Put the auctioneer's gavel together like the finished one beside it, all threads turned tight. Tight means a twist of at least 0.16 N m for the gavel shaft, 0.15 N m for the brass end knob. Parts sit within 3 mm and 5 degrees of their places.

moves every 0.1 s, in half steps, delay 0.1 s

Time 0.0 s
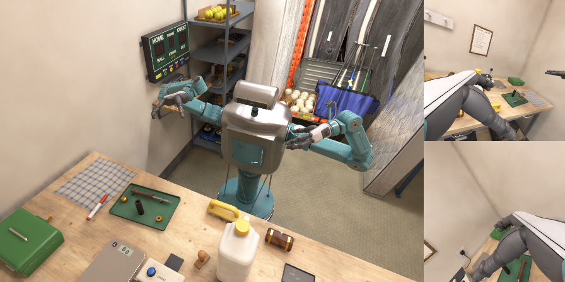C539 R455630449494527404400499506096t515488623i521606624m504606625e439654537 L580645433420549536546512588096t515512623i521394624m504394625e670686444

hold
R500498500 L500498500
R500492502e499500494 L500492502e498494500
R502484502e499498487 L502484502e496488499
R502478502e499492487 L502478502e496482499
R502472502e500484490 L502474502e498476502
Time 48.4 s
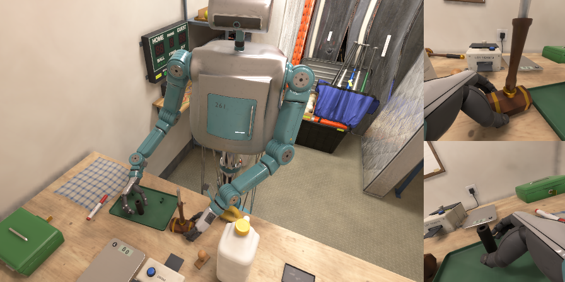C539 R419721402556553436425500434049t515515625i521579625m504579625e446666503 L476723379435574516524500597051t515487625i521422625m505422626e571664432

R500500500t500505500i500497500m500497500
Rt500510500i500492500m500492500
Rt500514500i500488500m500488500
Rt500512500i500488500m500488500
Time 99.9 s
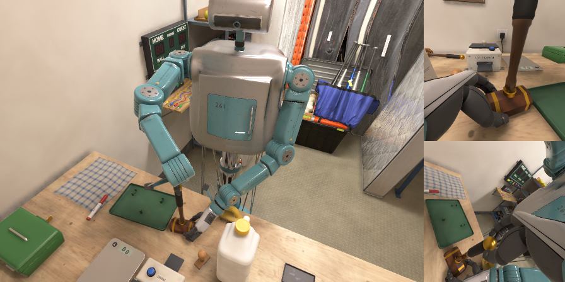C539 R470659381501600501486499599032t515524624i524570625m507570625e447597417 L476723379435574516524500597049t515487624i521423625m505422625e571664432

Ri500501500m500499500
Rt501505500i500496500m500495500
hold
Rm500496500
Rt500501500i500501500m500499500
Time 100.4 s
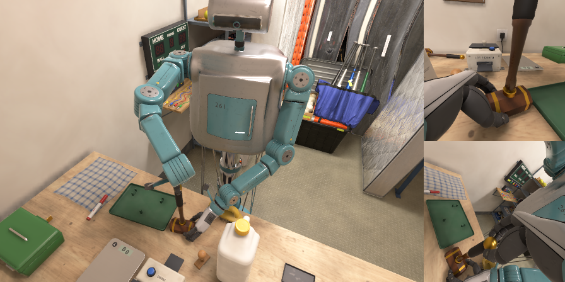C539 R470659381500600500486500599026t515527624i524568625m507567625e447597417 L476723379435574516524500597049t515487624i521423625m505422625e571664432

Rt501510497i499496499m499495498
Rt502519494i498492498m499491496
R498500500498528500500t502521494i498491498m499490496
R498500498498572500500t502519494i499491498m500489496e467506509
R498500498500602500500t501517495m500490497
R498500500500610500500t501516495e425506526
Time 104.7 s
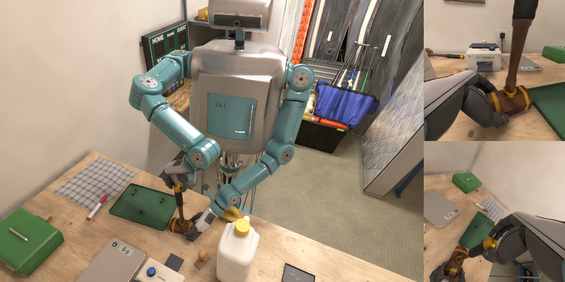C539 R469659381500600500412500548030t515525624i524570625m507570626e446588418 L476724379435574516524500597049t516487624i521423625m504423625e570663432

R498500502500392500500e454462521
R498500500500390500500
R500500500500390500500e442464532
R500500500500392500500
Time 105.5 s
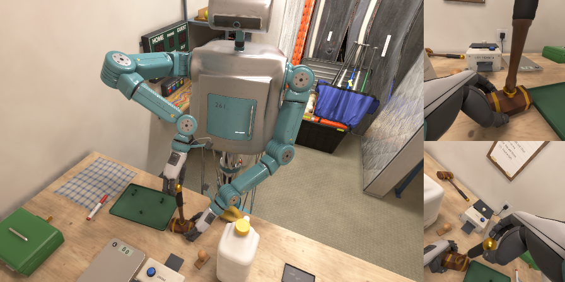C539 R469659381500600500460500408032t515524624i524571625m507570626e422575432 L476724379435574516524500597049t516487624i521423625m504423625e571664432

R497502497500390498500
R497502497500410500500
R499498494498444498500e505470507
R501498496500468498500
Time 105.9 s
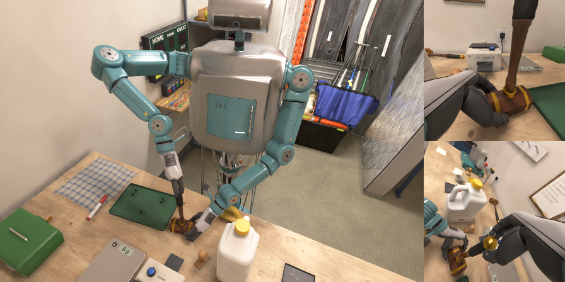C539 R469660382499600500536501407032t515524624i524571625m507570626e411574443 L476724379435574516524500597049t515487624i521423625m504423625e571664432

R500500498500474500500
R498500500500476500500
R500500500500476500500e534464487
R499500496500476500500e523478491
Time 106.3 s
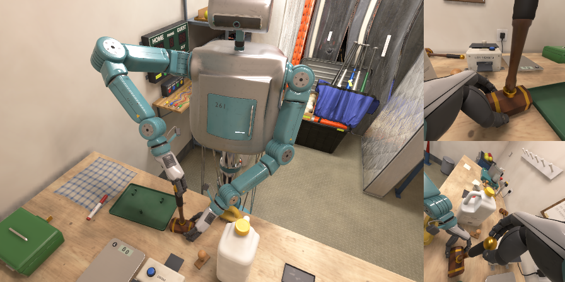C539 R469660382500600500556500417032t515524624i524571625m507570626e415567442 L476724379435574516524500597049t515487624i521423625m504423625e571664432

R501500496500476500500e494510501
R500500498500476500500
R500502500500464500500
R500500500500446500500e447614517
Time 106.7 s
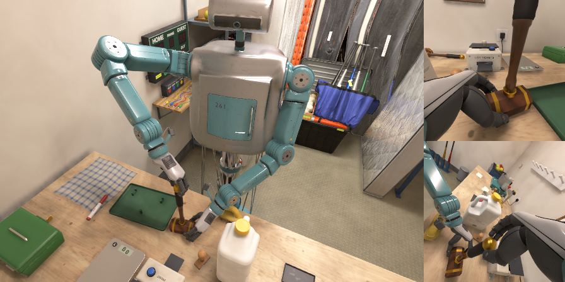C539 R469659381500600500570500428032t515524624i524571625m507570626e414569442 L476724379435574516524500597049t515487624i521423625m504423625e571664432

R498500500500436500500e468614507
R496500499500428500500
R500500498500410500500
R502500498500394500500
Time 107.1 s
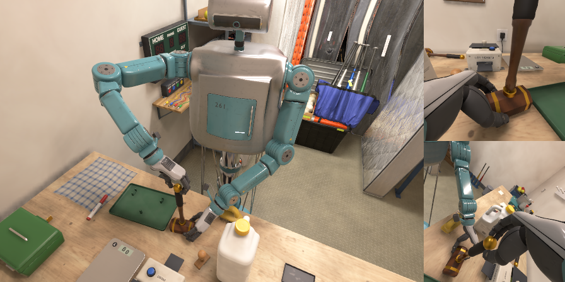C539 R469660381500600501594500466032t515524624i524571625m507570626e408591443 L476724379435574516524500597049t515487624i521423625m504423625e571664432

R502500498500388500500
R502500498498388500500e587512431
R502500500498388502500 Lt500464491m500513497
R502500500500388502500e603496441
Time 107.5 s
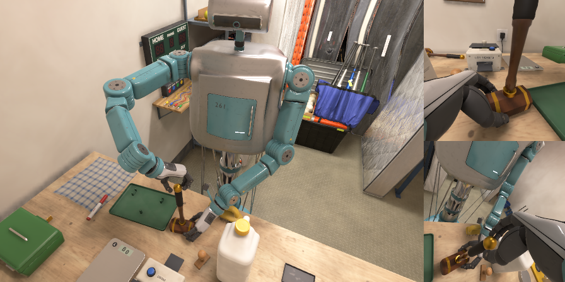C539 R469659381501600500590499544032t515524624i524571625m507570626e422598430 L476724379435574516524500597049t515487624i521423625m504423625e571664432

R502502500499390504500
R500498498497390503500
R498498500499388504500e573486477
R498500500499404504500
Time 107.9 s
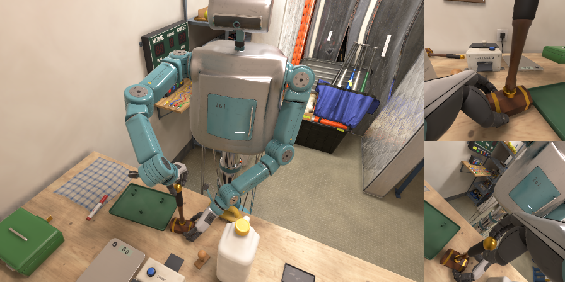C539 R470659381502600500529499596032t515524624i524571625m507570626e441598419 L476723379435574516524500597049t515487624i521423625m504423625e571664432

R498500498499448504500
hold
R498500500498498502500
hold
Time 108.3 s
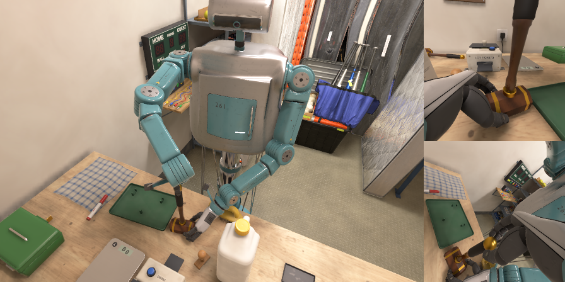C539 R470659381501600501486499599032t515524624i524571625m507570626e447596417 L476723379435574516524500597049t515487624i521423625m504423625e571664432

hold
R498500498t500504500i500496500m500495500
Rt500505500i500495500m500494500
hold
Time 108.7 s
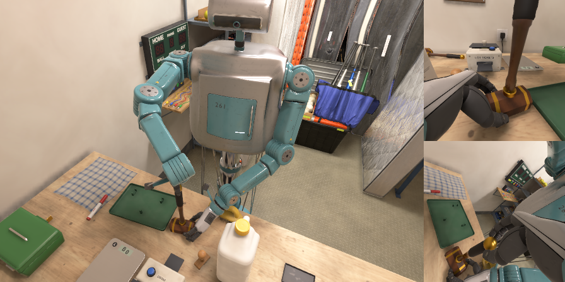C539 R470659381500600500485500599030t515524624i524570625m507570626e447596417 L476723379435574516524500597049t515487624i521423625m504423625e571664432

Ri500499500m499498499
Rt501510498i499497499m499496498
Rt502515496i499494498m499493497
R500500500500518500500t501513496m500494497
R500500500500560500500i499492498m500492497
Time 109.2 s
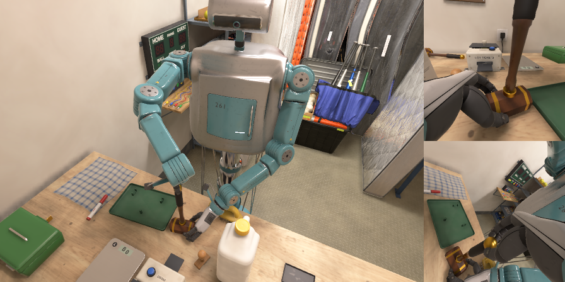C539 R470659381500600500487500599022t515529624i524567625m506566625e447596417 L476723379435574516524500597049t515487624i521423625m504423625e571664432

R498500498500594500500t501511497m500493498e456504513
R497500497500608500500
R498500498500610500500t502513496
R498500500500610498500t502513497e404500544
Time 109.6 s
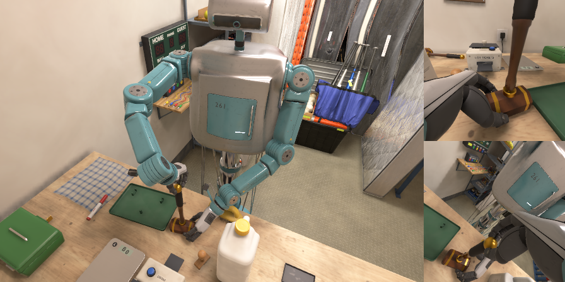C539 R469660381499600500553501585021t514529624i524566625m506565625e438597420 L476723379435574516524500597049t515487624i521423625m504422625e571664432

R498500500498610498500t502512497i499494499m500494498
R498500500498612500500t502511497e404484565
R498500500500612500500m500495499
R498500500500610500500t501510498
